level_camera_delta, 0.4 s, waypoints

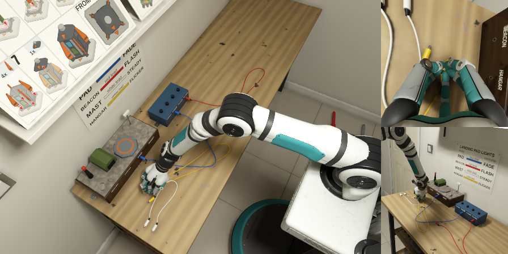R -230 1173 428, -48 82 -30, -29 17 94, 8, tips 0 -12 146, 11 -4 145, 7 9 145, -5 12 145, -11 -7 145. Base. Camera 1190, -3 84 54, 100 4 0

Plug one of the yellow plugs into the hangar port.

R500476500500500500492t500503499i496502498m497497498r500495498l503504498 B500500500
